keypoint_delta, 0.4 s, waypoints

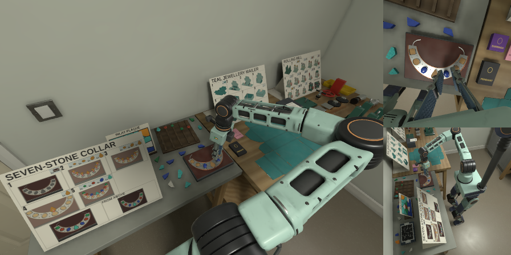R 122 632 495, -2 100 3, 59 -1 81, 24. Base. Head -29 43. Camera 1557, 0 68 73, 100 0 0

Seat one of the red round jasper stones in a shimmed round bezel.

R423493626490499505516500492 B500500500
